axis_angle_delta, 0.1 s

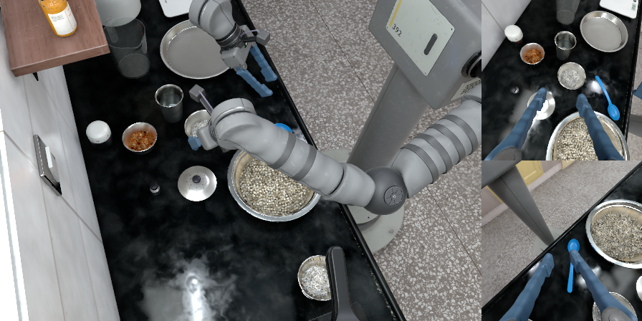R 442 -98 1031, -44 38 -81, 65 76 0, 36. L 644 -9 1044, 6 -50 -86, -99 -13 1, 66. Camera 814 514 1941, -21 -42 -88, -91 42 1

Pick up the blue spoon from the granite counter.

right position: 1.8 0.0 -4.5; rotation: 0.53 0.54 -0.66 13.0
left position: 6.1 -5.0 -4.1; rotation: -0.47 -0.17 0.87 20.7
